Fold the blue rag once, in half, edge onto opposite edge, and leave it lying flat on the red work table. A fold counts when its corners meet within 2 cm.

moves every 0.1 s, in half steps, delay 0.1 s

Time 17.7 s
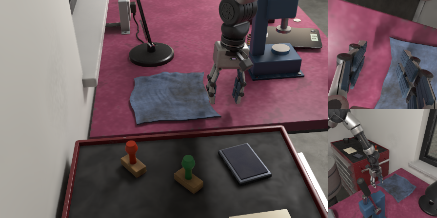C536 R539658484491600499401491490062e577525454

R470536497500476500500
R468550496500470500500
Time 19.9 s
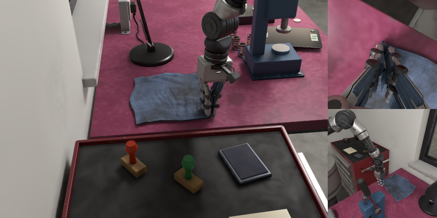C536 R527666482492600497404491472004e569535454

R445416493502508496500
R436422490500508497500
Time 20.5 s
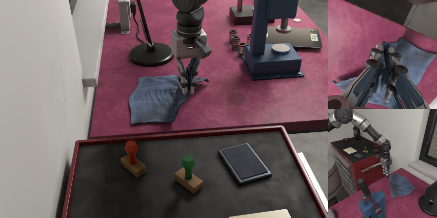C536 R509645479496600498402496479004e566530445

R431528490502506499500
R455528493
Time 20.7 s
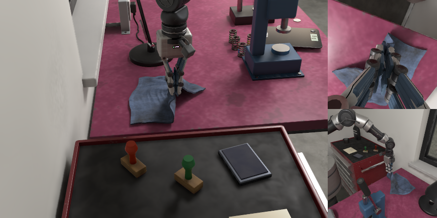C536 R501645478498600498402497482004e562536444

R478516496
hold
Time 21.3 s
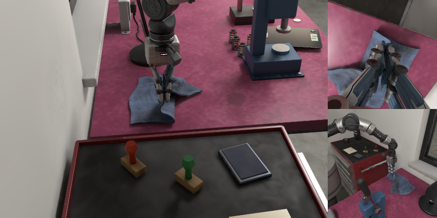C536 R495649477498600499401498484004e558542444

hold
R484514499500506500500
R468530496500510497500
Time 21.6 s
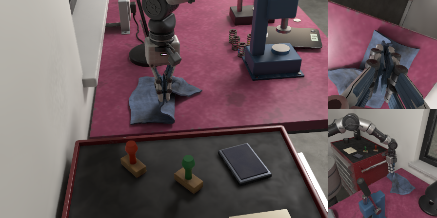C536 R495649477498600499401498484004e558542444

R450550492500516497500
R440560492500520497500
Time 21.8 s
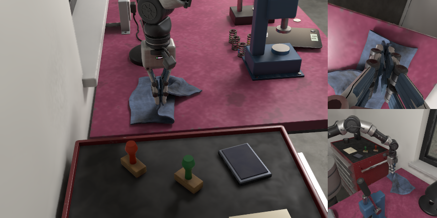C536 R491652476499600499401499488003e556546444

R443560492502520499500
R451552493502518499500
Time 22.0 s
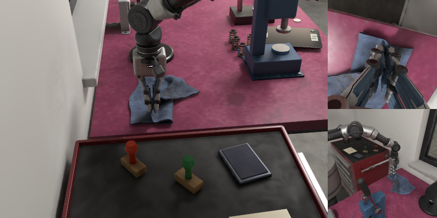C536 R486658476500600499400500495003e553555443

R465540496501514502500
R475530496500510500510
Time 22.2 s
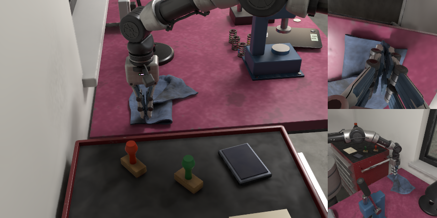C536 R481663475500600500400500500003e550566443

R486518498500506500508
hold
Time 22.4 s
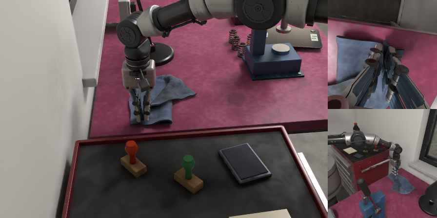C536 R479665475500600500400500503008e549572442

hold
R498498501501500502514
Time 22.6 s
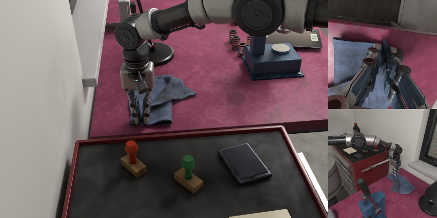C536 R479666474501600500400501504012e549576442

R493492500
R490480503500500500540
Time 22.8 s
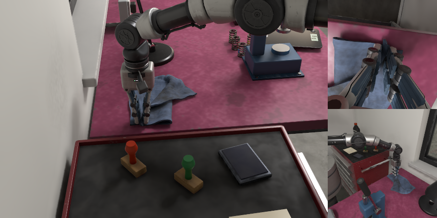C536 R479666475500600500400500504013e549575442

R500464510498504501538
R520452520500510503500
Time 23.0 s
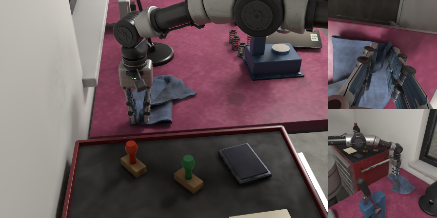C536 R478664475500600500400500504028e549576442

R546444541501516504500
R569444554502520503500
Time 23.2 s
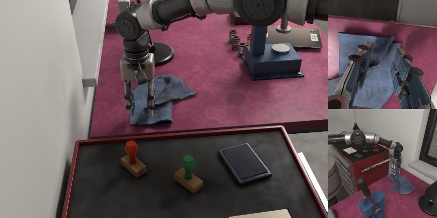C536 R480659477499600500400499508045e550571443

R585460570502522503500
R589476572501522504500
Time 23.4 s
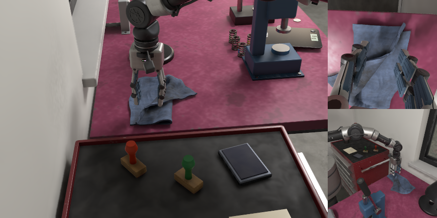C536 R487654483498600501401497514054e553559445

R593490574501522504500
R593500574501522504500
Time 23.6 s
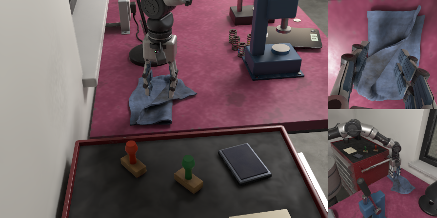C536 R495652490496600501402496521054e558550449

R594510575501522504500
R589518572501522504500
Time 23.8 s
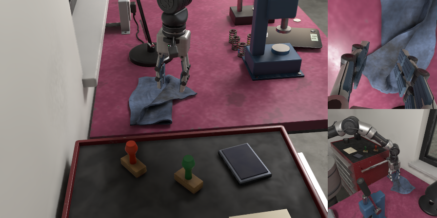C536 R504652497494600502404494528054e562545453

R574522562501520504500
R555522546501514502500
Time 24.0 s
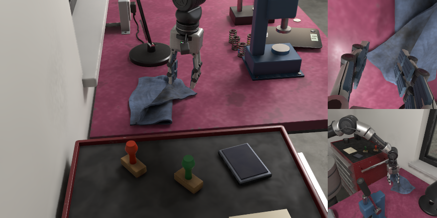C536 R512654504493600503407492535054e567543457

R531514527501508502500
R513506511
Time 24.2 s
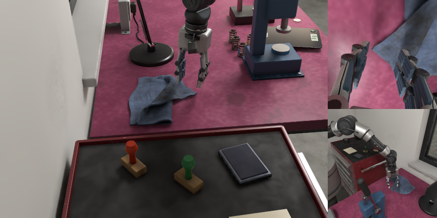C536 R517656508492600503408491539054e570543460

hold
hold
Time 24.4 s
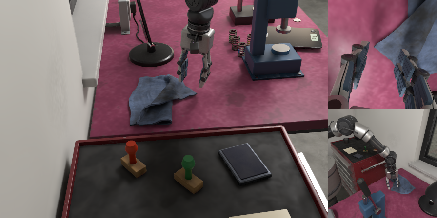C536 R518657509491600503409491540054e571543461

hold
hold
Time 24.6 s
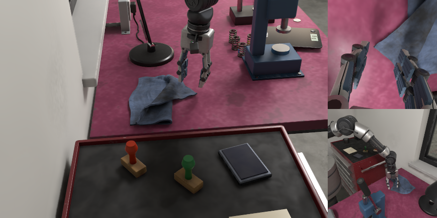C536 R518656509491600503409491540054e571543461

R514522505500492500483
R524544510500484500500
R530560511499480498500
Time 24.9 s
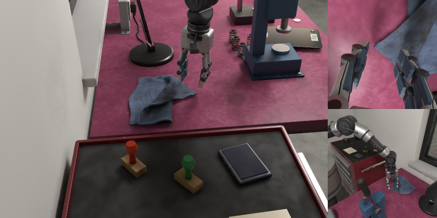C536 R518657509491600504408491539054e571543461

R519554509500484500500
R510540503500490500500
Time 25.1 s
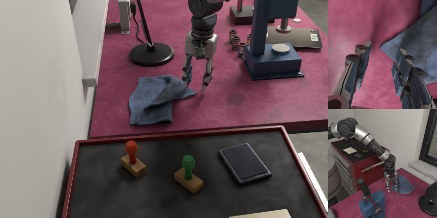C536 R521663510492600502406491533041e571546464

R503528500500496500489
R497514502
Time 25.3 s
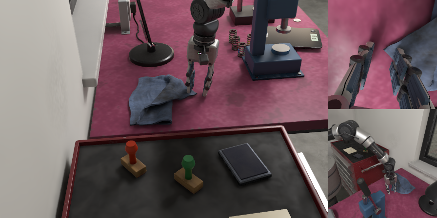C536 R522667510491600502405491529037e571549465

R490508503500500500481
R484508504
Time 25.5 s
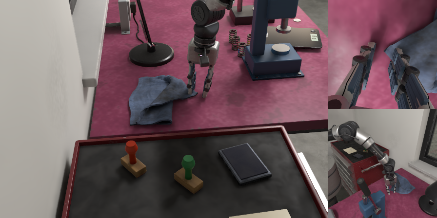C536 R523668510492600502405492529028e571550465

R484508504500500500488
R485508503
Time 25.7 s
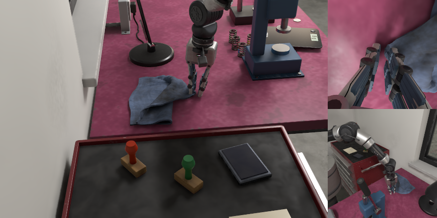C536 R521669511491600502405491528015e570551465

R487508502
R491506501
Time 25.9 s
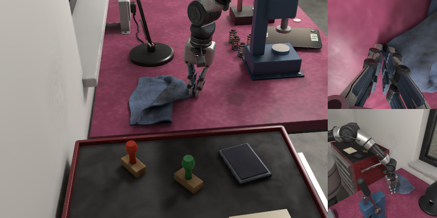C536 R519669511491600502405491529005e570552465

R496506501502500499495
hold
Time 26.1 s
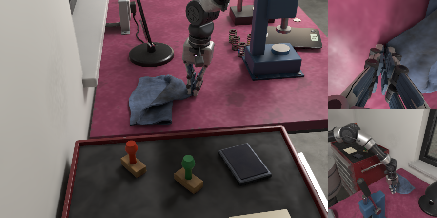C536 R519669511491600502405491528005e569553465

hold
R500506500500500500500
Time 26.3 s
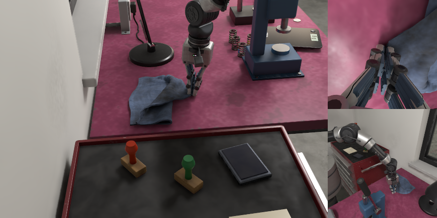C536 R518669512491600503404491528003e569553465

hold
hold
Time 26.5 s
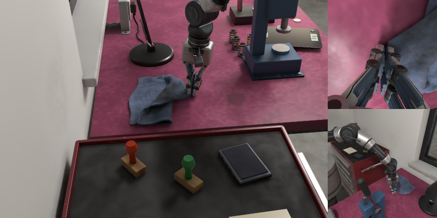C536 R518669512491600503404491528002e569553465

R497498500500502500500
R491482501502506503500
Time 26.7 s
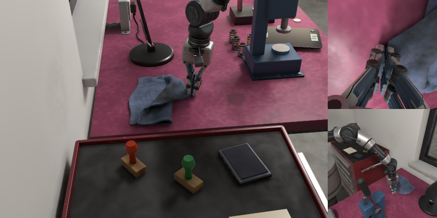C536 R518669512491600502405491528002e569553465

R481456504506512508500
R467428506509518513500
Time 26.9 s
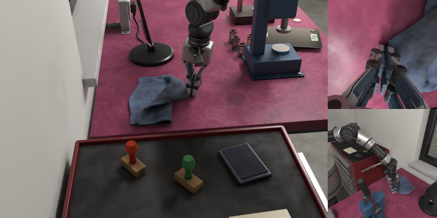C536 R518668512490599503405490529002e569552465

R458412510511522515500
R452410515510524517500
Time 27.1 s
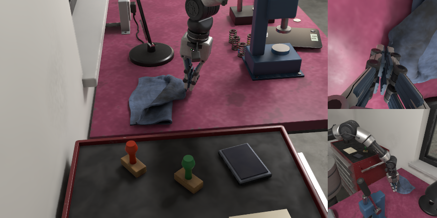C536 R515662512487599506407485534002e570547463

R444418521508524519500
R435430527510524520500
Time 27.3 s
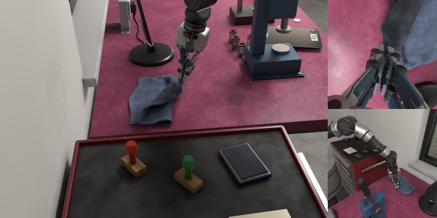C536 R511653514482598511411479540002e570542461

R426452534510524520500
R420482543508522521500
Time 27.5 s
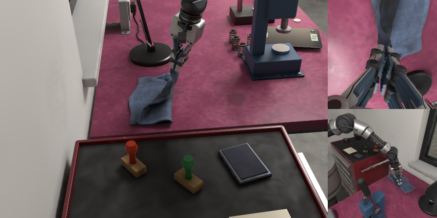C536 R505646516477596515416472547002e570540459

R426510544507520520500
R439528539506518518500
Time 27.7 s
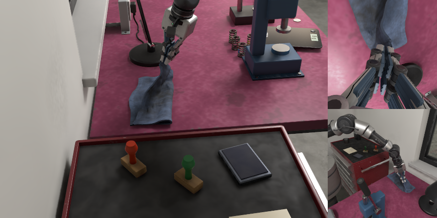C536 R497643519472594520422466552002e569542459

R461528525505512514500
R481518511503506508500
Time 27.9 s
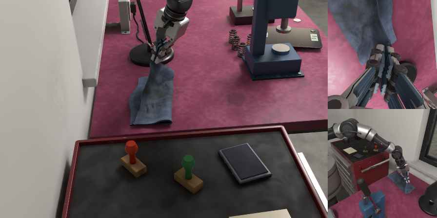C536 R491645523468592523427461556002e567549460

R495506504
hold
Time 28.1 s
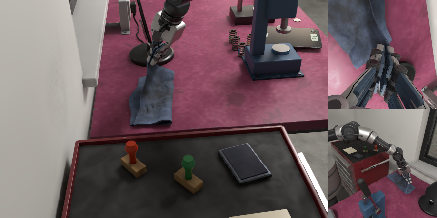C536 R489648525466591525430458557002e566552461

hold
R491516509501504504500
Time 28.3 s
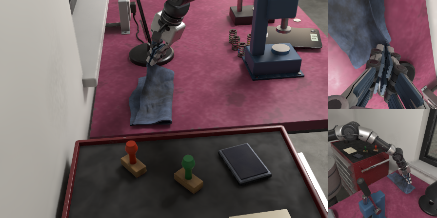C536 R489648525466591525430458557002e566552461

R480532517502508506500
R471554525503512510500
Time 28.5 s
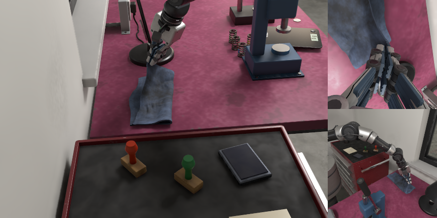C536 R488648525465590525430457557002e565552461

R464560528503512515500
R468562528503512515500
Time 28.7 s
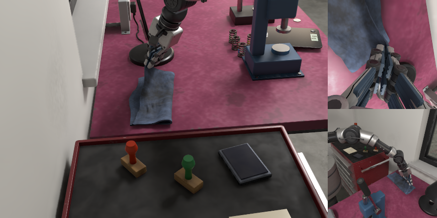C536 R486653527464589527433455560002e564559462

R471554525504512512500
R478544518503510510500
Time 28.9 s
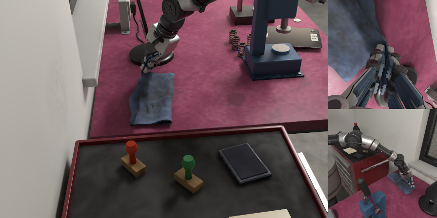C536 R482659530461587529438452562002e563567463

R485532511501506509510
R492516506
